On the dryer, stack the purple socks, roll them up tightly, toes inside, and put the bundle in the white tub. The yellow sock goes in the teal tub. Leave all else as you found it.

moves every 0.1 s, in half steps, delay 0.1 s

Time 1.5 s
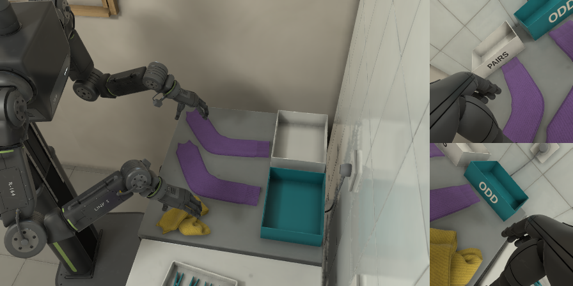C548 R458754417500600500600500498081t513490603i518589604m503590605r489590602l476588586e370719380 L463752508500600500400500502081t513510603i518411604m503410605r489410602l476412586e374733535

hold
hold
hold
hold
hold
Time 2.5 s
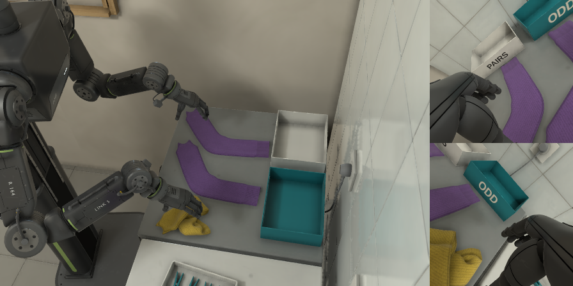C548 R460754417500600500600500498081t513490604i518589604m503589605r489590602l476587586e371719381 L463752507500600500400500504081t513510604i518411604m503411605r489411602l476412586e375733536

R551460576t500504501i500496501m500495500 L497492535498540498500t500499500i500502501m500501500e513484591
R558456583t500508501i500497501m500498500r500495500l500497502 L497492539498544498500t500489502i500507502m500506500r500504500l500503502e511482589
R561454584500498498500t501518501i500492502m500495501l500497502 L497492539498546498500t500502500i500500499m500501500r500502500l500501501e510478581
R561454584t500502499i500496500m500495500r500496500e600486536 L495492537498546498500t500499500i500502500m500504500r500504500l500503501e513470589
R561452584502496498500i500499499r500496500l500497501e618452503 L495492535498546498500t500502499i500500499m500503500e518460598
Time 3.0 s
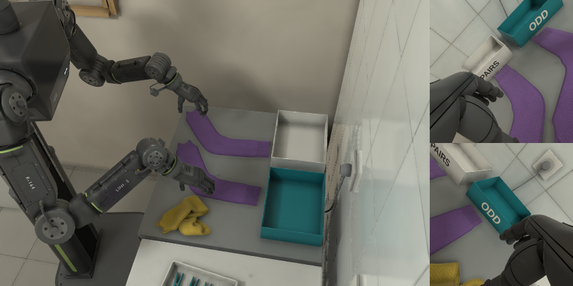C548 R472746433501600500600499499060t513508606i518579607m503583606r490583602l476582589e388722392 L463751514501600499406501534074t513503605i518419607m503415606r490416602l476417588e377729554

R560454582t499494498i500501498m500496499r500495500l500496502e628426488 L495492537498546498500t500498499i500499499m500504500r500504500l500502501e521452604
R560456578i500499498m500495500r500496500e624418492 L497492537498546500500m500504500e521450592
R559456576500498498500t500509500i500503499m500497500r500498500l500501500e615420512 L497492537498546500500t500497500i500499499m500504500r500504500l500501500
R560454578t500503500i500504499m500498500r500498500l500498501e603428530 L495492537498544498500t500495501i500497499m500501500r500502500l500501500
R558454581t500504500i500498499m500495500r500495500l500495501e592438548 L495490537498544498500t500484501i500501500m500503500r500502500
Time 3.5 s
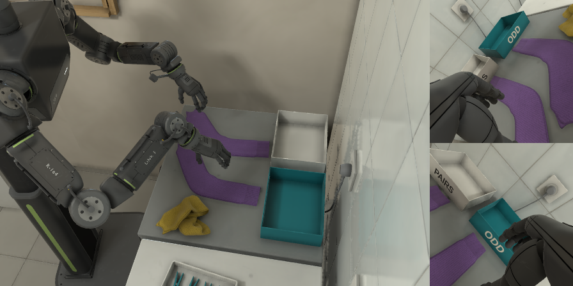C548 R483738449501600500600499501061t512505604i518580606m503577605r490578602l477578591e408710391 L463750520501600498420502560066t513500605i517422607m503421606r490421602l477421590e380722570

R558454581502498498500t500501500i500491499e581448561 L495490537498544498500t500497500i500495498m500503500r500503500l499500500
R558454581t500504500i500489500m500495500r500495500l500495500e574446566 L497490535500546498500t500500499i500500498m500505500r500505500l499501500
R560454580502498498500i500495500m500495500r500495500e570438567 L497490535500546498500t500504499i500500498m500504500
R560454580502498498500t500504500i500495500m500495500r500495500l500496500e568428569 L497488535500544498500t500499499m500505500r500505500l500503500
R560454580t500504500i500495500m500495500r500495500e565420572 L497476535498540498500t500497500i500506499m500504500l500501500e523460535
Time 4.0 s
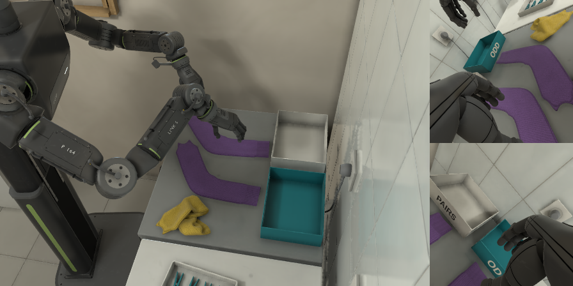C548 R498728467502600500600498502048t512510604i518570605m504570605r490570602l477570592e428695406 L462748529502600497446504584057t513494605i517424606m504427606r490427602l477428592e384713581

R558452581500496498500t500506500i500497500m500499500r500495500l500496500e557416577 L497458535498534498500t500492500i500499500e525448545
R558452581t501519497i500491499m500496499r500496500l500496500e550414584 L497428537t500498500i500499500m500502500r500502500l499497499e526426557
R558452579t500503500i500496500m500495500r500496500l500495500e538424594 L495402539500512500500t500496500i500503500m500505500r500505500l499502499e523416561
R560452580501498496500t500501500i500495500r500496500l500496500e527436605 L495382537t500496500i500509500m500505500l499505499e519406560
R560454580t500498501i500496500m500496500r500495500l500495500e517438617 L495374537t500493500i500510500m500507500r500507500l500506499e516404554
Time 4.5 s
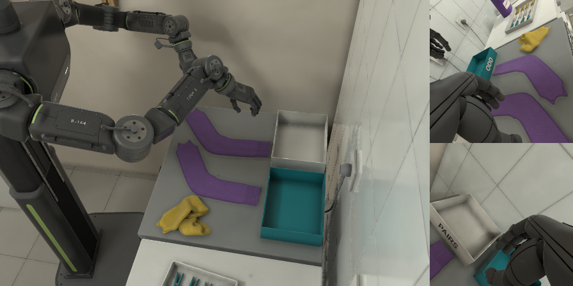C548 R510719485503600500600498504031t513519604i518562605m504563605r490563602l476564592e438678423 L462733537502600496460505592045t513488605i517429606m504433606r490432602l477433593e388698592

R558456581m500495500r500495500e505430631 L495372535t500491500i500510500m500506500l500507499e513400549
R555458575502498498500i500499500m500499500e492426643 L495378535t500496500i500506500m500506500r500505500l500502499e510408539
R538466551t501514497i500493499m500496499 L495412525t500497500i500507500m500506500r500505500l500503500e506436525
R518478526t500502500i500499500m500499500 L496452513t500495499i500505499m500502499r500505500
Rt501514496i500493498m500495499 Lt501482495i500511497m500505498r500503500l500502500
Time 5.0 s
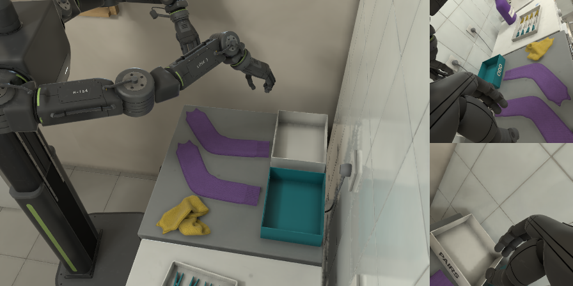C548 R521712498503600500600497505018t513527603i518556605m504559605r490558602l476560592e438666446 L462712543502600496460504592027t513480604i517441606m504441605r490440602l477439592e389682600

Rt499494502i500502501m500499501 Lt500499500i500502500m500501500
Rt499494501 Lt501491498i500506499m500504500
R495500497500500498500t499491502 Lt499508502i500496501m500499501
hold
hold
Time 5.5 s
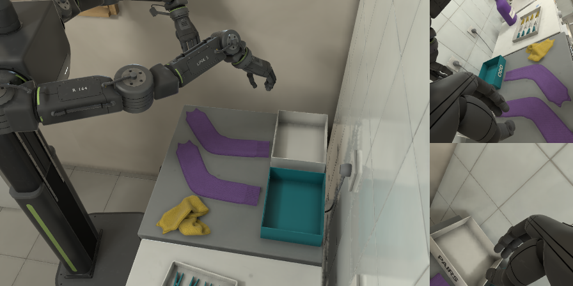C548 R521711498504600500600496505023t512522604i518557606m504558605r490558602l476560592e438666447 L462712543502600496460504592017t513474603i517446605m504444605r490441602l477440592e389681600

R495498497
hold
hold
L495496495
L495496495
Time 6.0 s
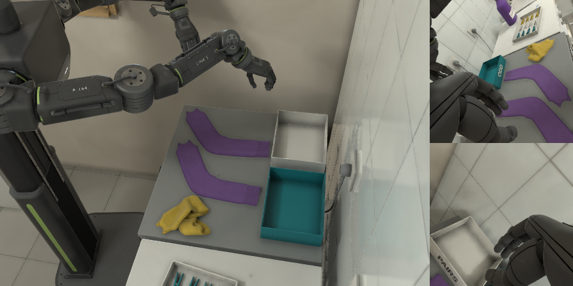C548 R521712498504600500600496505024t512521604i518557606m504558605r490558602l476560592e438666447 L462712543502600496460504592024t512479604i517443605m504442605r490441602l477440592e389681600

hold
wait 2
R495502497 L497502496
R495510497e497512508 L497510496e504514499
R495522497e499524506 L498522498e502526500
R495534497e499536506 L498534498e502538500
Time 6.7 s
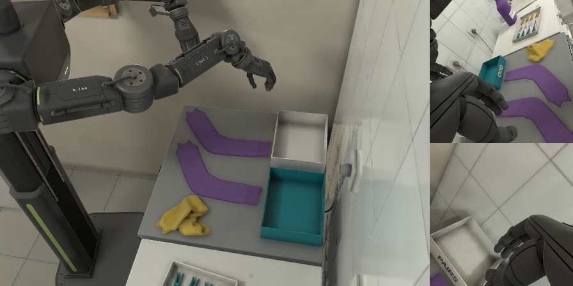C548 R521713498504600500600496505024t512521604i518557606m504558605r490558602l476560592e438668447 L462712543502600496460504592024t512479604i517443605m504442605r490441602l477440592e389683600

R495542497e499546506 L498544498e502550498
R495554497e497552508 L498554498e502556498
R495564497e497560508 L498564498e500560498
R495564497e497560508 L498564498e502562498
R495560497e497560508 L498560498e502560498
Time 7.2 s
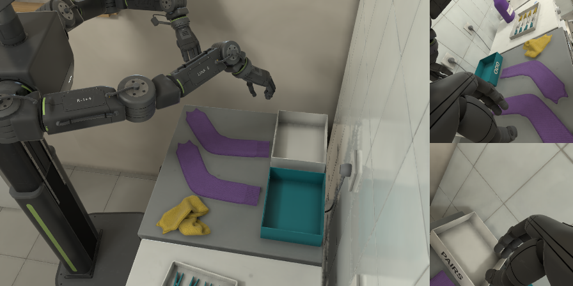C548 R521723498504600500600496505024t512521604i518558606m504558605r490558602l476560592e438679447 L462723543502600496460504592024t512479604i517443605m504442605r490441602l477440592e389694600

R495554497e497556507 L497554496e502558498
R495550497e499552506 L497550496e502556498
R493550497e499552506 L495550497e502556498
R495548497e499550506 L496548499e502554498
R495548497e499552506 L498548498e502554500
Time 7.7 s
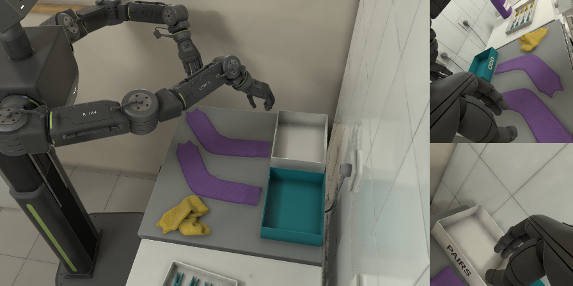C548 R521735498504600500600496505024t512521604i518558606m504558605r490558602l476560592e438690447 L462735543502600496460504592024t512479604i517443605m504442605r490441602l477440592e389705600

R495552497e499554506 L498552498e504556499
R495554497e499558506 L498554498e504560497
R495556497e497558507 L498556498e502560498
R495554497e497554507 L498554498e502556498
R496550499e497550507 L498550498e502554498
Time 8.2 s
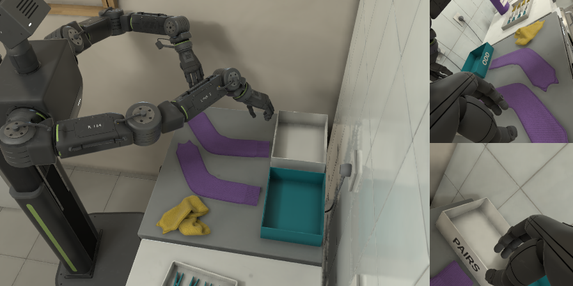C548 R521746498504600500600496505024t512521604i518558606m504558605r490558602l476560592e438701447 L462746543502600496460504592024t512479604i517443605m504442605r490441602l477440592e389716600

R496548499e499550506 L498548498e504554499
R495552497e499554506 L498552498e504558499
R495556497e499558506 L497556496e502560498
R495552497e499556506 L497554496e502558498
R495550497e499552506 L497550496e502554498
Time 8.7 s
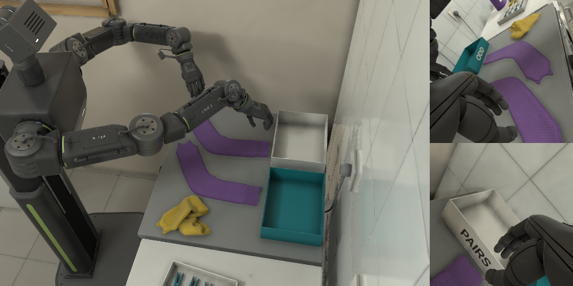C548 R521757498504600500600496505024t512521604i518558606m504558605r490558602l476560592e438710447 L462756543502600496460504592024t512479604i517443605m504442605r490441602l477440592e389725600

R495546497e499550506 L498546498e502552500
R495548497e499552506 L498548498e502554500
R495552497e499554506 L498552498e502556500
R495552497e499554506 L498554498e502558498
R496548499e499550506 L498548498e502554498
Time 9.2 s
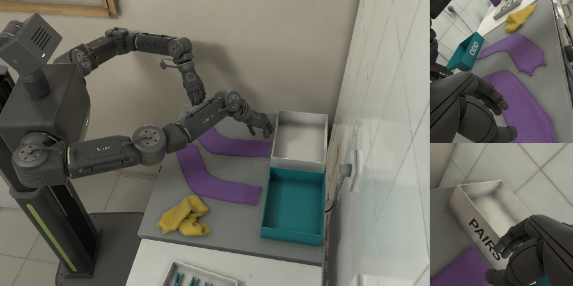C548 R521767498504600500600496505024t512521604i518558606m504558605r490558602l476560592e438721447 L462767543502600496460504592024t512479604i517443605m504442605r490441602l477440592e389736600

R496540499e499546504 L498540498e504550499
R496530499e501538504 L498528498e504542499
R497518496e499524504 L498518498e504530499
R497506496
hold
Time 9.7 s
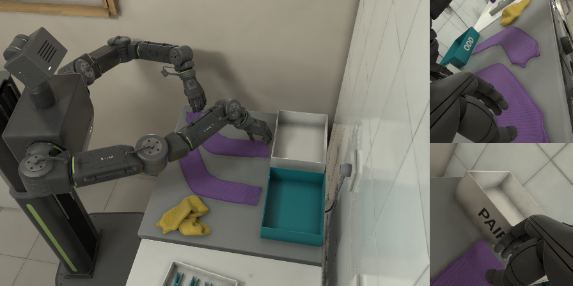C548 R521776499504600500600496505024t512521604i518558606m504558605r490558602l476560592e438730447 L462775543502600496460505592024t512479604i517443605m504442605r490441602l477440592e389745600

hold
R495502497 L498502498
R497516494 L498518500500498500500
R499532492 L498532500
R499538494 L498538500
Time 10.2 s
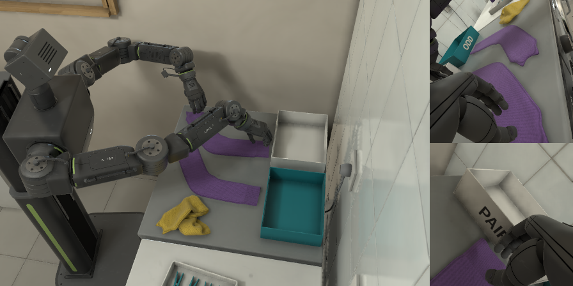C548 R521778498504600500600496505024t512521604i518558606m504558605r490558602l476560592e438731447 L462778543502600496460504591024t512479604i517443605m504442605r490441602l477440592e389746600

R497536496 L498536498
R495530497 L498532498
R495528497 L498528498
L498520498
hold
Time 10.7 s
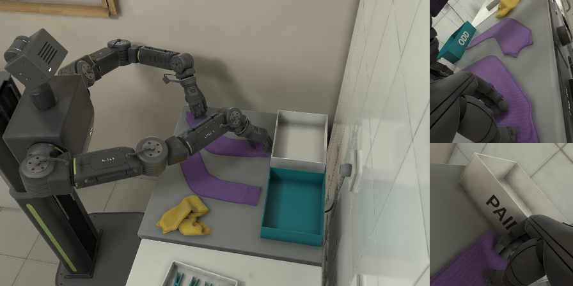C548 R521785498504600500600496505024t512521604i518558606m504558605r490558602l476560592e437734449 L462784543502600496460505591024t512479604i517443605m504442605r490441602l477440592e388748600

R495502497 Lt500501500
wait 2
Rt501498501
Rt501503500i500497500m500499500r500495500l500494500 Lt501500500m500501500r500505500l500504500
R496504499t501509498i500494499m500497499r500493500l500493500 L499504496t501494499i500503499m500502499r500506500l500506500
R494504499t501514496i500492498m500495499l501493500 L501504494t502488498i500506499m500504499
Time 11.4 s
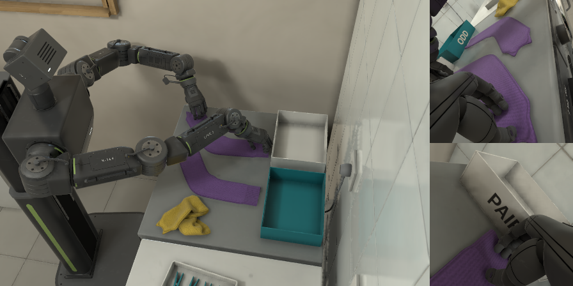C548 R521785498504600500600496505019t513524604i518555605m504557605r490554602l476556592e436734449 L462785543502600496460504591023t512478604i517443605m504443605r490445602l477443592e388748600

R492504497t501514496i500492498r500496500 L501504492t502487497i500507499
R490502497m500496499l500498500 L501504492t501490497i500506499m500503499r500502500l500502500
R490500497r500498500l500498500 L501502490t500493498i500505499m500503500r500503500l500503500
R488500500t500504499i500497499m500498500r500498500l500498500 L501502492i500504499
R490500499m500498500r500498500l500498500 L501502492i500503499m500502500r500502500l500502500
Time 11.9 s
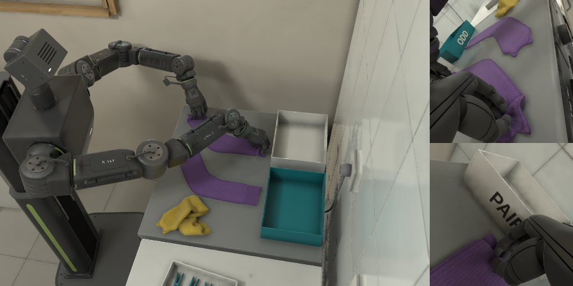C548 R520785498505600500600495505002t513536601i518549604m504552604r490550602l477551592e437735447 L462785541502600496460505591002t514464601i517451604m504449604r490450602l477448592e389749599

R490500499i500496499m500498500r500498500l500498500 L501500492t500497499i500503499m500502500r500502500l500502500
R490500497t501504499m500498500r500498500l500498500 L501500492r500502500l500502500
Ri500495499m500498500 L501500492i500503500
R492500497t500505499 Lr500502500
R494480499m500497499r500499500l500499500 L501480496t500496499m500500501l500501500
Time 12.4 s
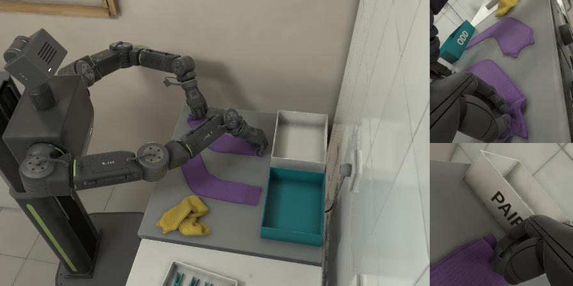C548 R519785498505600500600495505001t514536602i518549604m504550604r490547602l477549592e438736445 L463785540502600496460505591000t514464601i517452604m504451603r490452602l477451592e390750598

R492444499t500506498i499494498r500498500l500498500e508470489 L501444494i500504499m500501500l500502500
R490406497501500494500m500497499e515448465 L501406490r500501500e525462505
R482380490502500486500t500506497e518438443 L494380485t501495499m500502500r500501500e526444510
R477370481503500475500 L487368480i500505499l500501500e526430512
R472364474501500465500 L480364477r500501500e526426510
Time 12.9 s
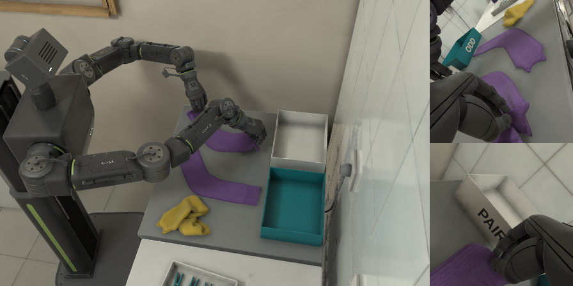C548 R517770498509600501599491505000t513537602i517549605m503549604r490545602l477547592e440729439 L463770539502600496460504591000t514463601i517452604m504453604r490454602l477452592e392745599

R474386475501500467500 L483386478t500494498i500506498m500502500r500502500l500502500e521438507
R481428482 L486428486i500507498e514464502
R491466491 Lr500502500e510484499
Lt500493498i499507498
Lt500493497m500502499l500501500
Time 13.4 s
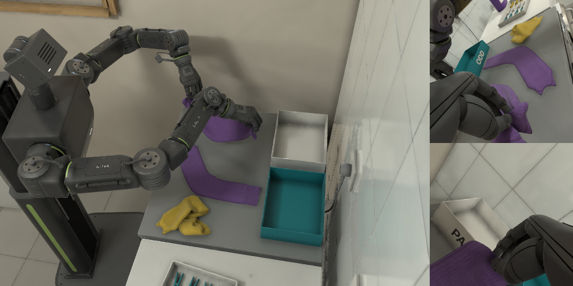C548 R514753495525597501597475505000t513536602i517549604m503549604r490545602l477547592e441721427 L460753536502600496460504591000t514463602i518452605m504454604r490456602l477454592e396734601

Lr500501500
L497498496t501492497i500508497l500501500
hold
hold
R495498497 Lr500501500
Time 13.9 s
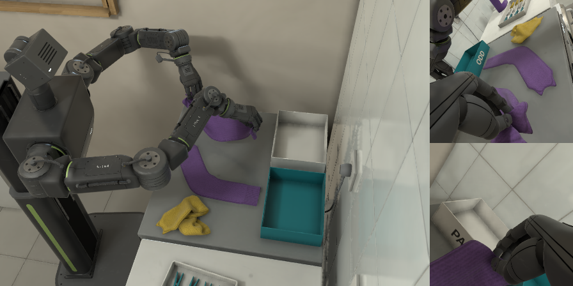C548 R514753495525597501597475505000t513536602i517549604m503549604r490545602l477547592e441721427 L460753536502600496460504591000t514463602i518452605m504454604r490457602l476456592e396734601

Ll500501500
hold
R497498496
hold
hold
R482500458501502496500 L485500464500502500500e513496494
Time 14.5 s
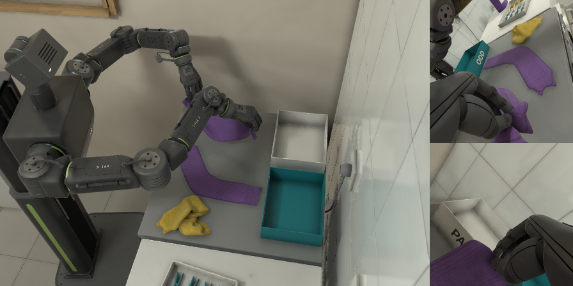C548 R514753494525597501597475505000t513536602i517549604m503549604r490545602l477547592e441721426 L461753536502600496460504591000t514463602i518452605m504455604r490458602l476456592e396734601

R464500420501504492500e493488408 L471500427500504500500e527498488
R451500386501506490500e486480375 L461498398e540506480
R446500374501506490500e476466372 L458498389500506500500e552510470
R443502373501506492500e466472376 L458500389e556502468
R444504375499506492500e458482379 L458502391500506500500e561504463
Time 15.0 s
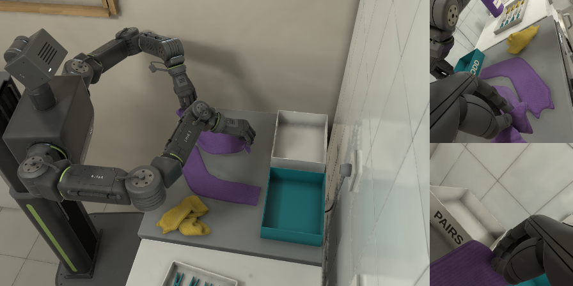C548 R507753477531595501595469502000t513536602i517549604m503549604r490545602l477547592e440718409 L455753520502600496462504592000t514463602i518452605m504455604r490458602l476456592e401734598

R446504376499508492500e451496384 L458500391500506500500e568504454
R446502374499508492500e443502387 L458500391498506500500e568500452
R446502374501508490500e436506390 L456500389498506500500e571496445
R445502372501508490500e428508393 L456500391498506500500e572486439
R444502375499508490500e419510396 L456500391500506500500e574482435
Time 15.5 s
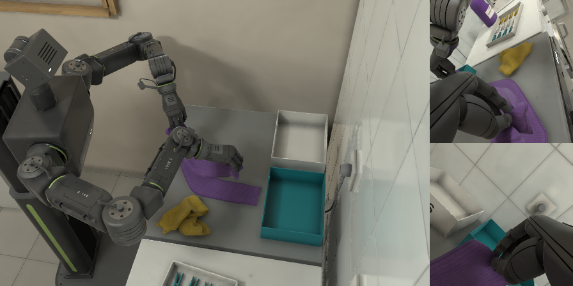C548 R496754449539592499592461497000t513536602i517549604m503549604r490545602l477547592e426717380 L446754495501600496466504594000t514463602i518452605m504455604r490458602l476456592e418734587

R449506382499506492500e418512409 L459506399500506500500e569488430
R469530422499504494500e445522441 L476530433
R491558467e483528482 L494558473
R514574510 L511576508
R527576533 L522580527
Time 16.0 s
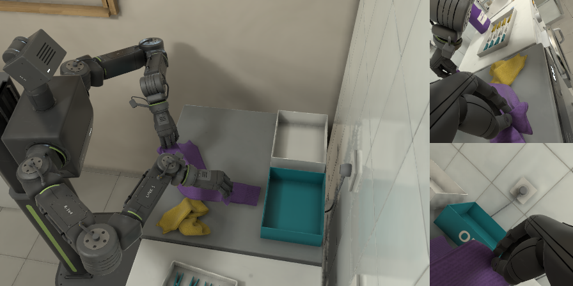C548 R490760434542591498590458494000t513536602i517549604m503549604r490545602l477547592e416720369 L442759482501600496469504595000t514463602i518452605m504455604r490458602l476456592e426734578

R536568541 L529574534e465542525
R539560545500502502500 L532568538e465536523
R542550542501500508500 L532558538
R544540540500500514500 L532550538
R546534538501500520500 L531542536
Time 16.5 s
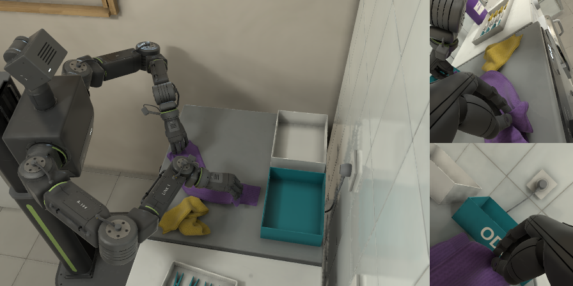C548 R499774443539592498592461494000t513536602i517549604m503549604r490545602l477547592e426727379 L449775490501600496469504595000t514463602i518452605m504455604r490458602l476456592e418742584

R541530534501500522500 L529538536
R532530526502500526500 L527532534
R521530517502500530500 L523528533
R512530510503500534500 L518524526
R505528505503500534500 L511522519
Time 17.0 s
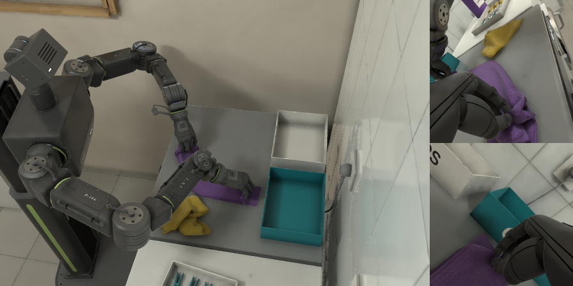C548 R505780448522598498597478494000t513536602i517549604m503549604r490545602l477547592e431728387 L454782497501600496469504595000t514463602i518452605m504455604r490458602l476456592e414744587

R502520500502500526500i500494498 L504514512t500496498i499506498m500501500r500498500l500498500
R502510500502500516500t501506498 L501506508t499504501i499501500m500497501r500494500l500495500
R504502497t500503499i500496499m500499500r500501500l500501500 L497502507t499509502i499497500m500495501r500493500l501494500
R506500497501500504500t500495502i500501500m500502501r500505500l500506500 L497500507t499509502m500494501r500492500l500494500
R506500497t499490503i500505501m500504501r500508500l500507500 L495500507t499512502i500493500m500494501r500493500l500493500
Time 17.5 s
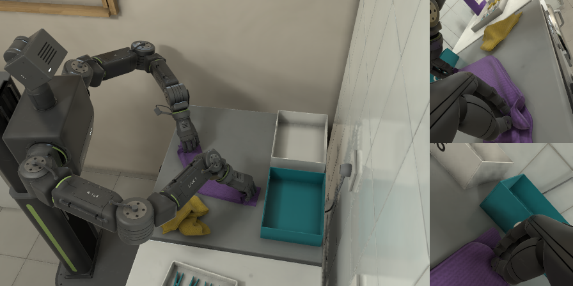C548 R506784449507600500600493493001t513536602i518548605m503549605r490547602l477548592e433728391 L455784499501600496469504595006t513469604i517451605m504451605r490451602l477451592e412744588

R506500497500500502500t499489503l500507500 L497500507i500495500m500497500r500496500
R506500497500500502500t499486502i500507501m500506501r500507500l500507500 L497500507t500512501i500493500m500494500r500494500l500493500
R506500497501500504500t500490501i500502500m500502500r500502500l500502500 L497500507t500508500i500498500m500496500r500497500l500496500
R506500497t500486500i500505500m500506500r500506500l500506500 L495500507t500512500i500495501m500494501r500494500l500494500
R504498497t500491501i500501500m500501500r500501500l500501500 L495498507t500508500i500498500m500497500r500497500l500497500
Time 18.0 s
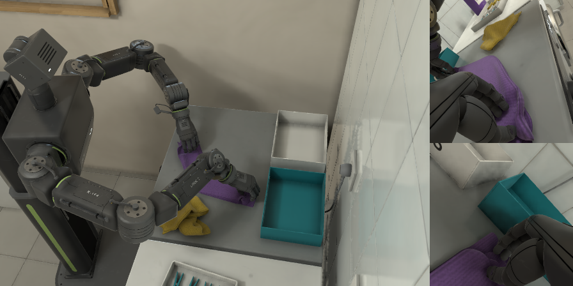C548 R508784448505600500600495493018t513524604i518555605m503555605r490555602l477557592e433727392 L455784500501600496469504595022t512479604i518444605m504445605r490444602l476443592e412744589

R496484499t500488500i500505500m500505500r500505500l500505500 L497486508t500510500i500495500m500495500r500495500l500495500
R488466502t500492500i500503500m500502500 L499474510i500497500
R484452502500500500500t500493499i500505500m500504500r500505500l500505500 L501462510t500507499i500495500m500495500r500495500l500495500
R482450503t500501500i500503500r500503500 L501460510t500499500
R486462502t500505500 L501470506t500496500
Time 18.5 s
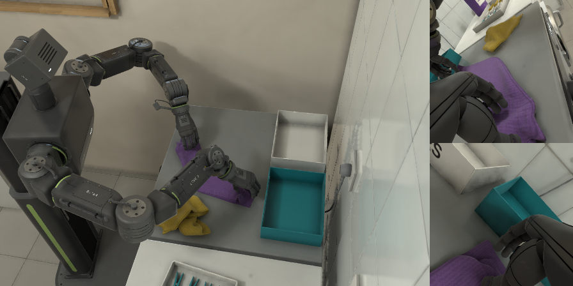C548 R506777449505600500600495493037t513511604i518561605m503561605r490562602l476563592e433725391 L455779503501600496469504595040t512490604i518438605m504438605r490437602l476436592e411741591

hold
Rt500504500 Lt500497500
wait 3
L498498500
R482492484500498500500t500499500i500501500m500501500r500501500 L497500507t500504500i500495500m500495500r500495500l501495500
R453482456500496502500 L497506519498500498500
